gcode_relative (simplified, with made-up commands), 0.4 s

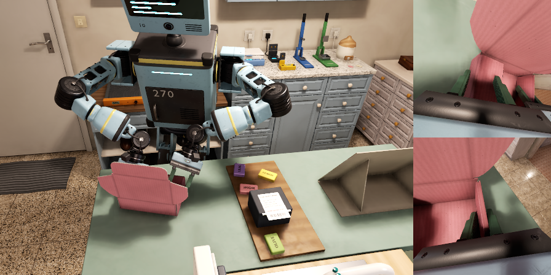R 525 -111 28, 64 -17 -74, -3 -98 20, 23. L 530 90 81, 58 -27 -77, -3 -95 31, 52. Base. Camera 1316 277 870, -81 -9 -57, -12 99 2

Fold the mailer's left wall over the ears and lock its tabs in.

T1 G91 G1 X-0.1 Y0.7 Z0.6 A0.0 B0.0 C0.0 S22.5
T2 G91 G1 X-0.6 Y-6.1 Z-21.8 A9.0 B-0.6 C-0.3 S36.4
M100 (base) 0.1 0.1 0.0
